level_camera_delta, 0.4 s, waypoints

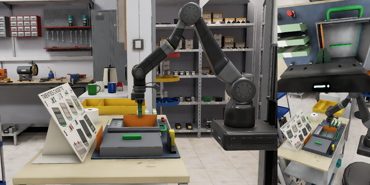R 2 321 1473, 0 100 0, -1 0 -100, 2. Base. Camera 413, 0 14 99, 100 1 0

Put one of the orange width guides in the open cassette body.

R500501500499499500532
